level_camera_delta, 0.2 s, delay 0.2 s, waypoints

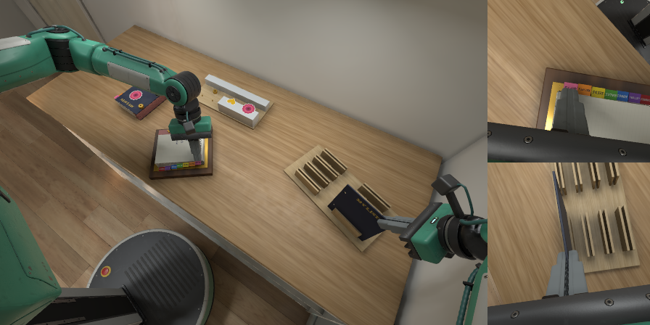R 299 512 129, -33 87 37, 80 4 60, 2. L -158 596 357, 3 91 -41, -100 0 -7, 0. Base. Camera 659, -2 87 49, 100 3 0

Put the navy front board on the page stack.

R497460501500500500498 L511477514500500501540 B500500500
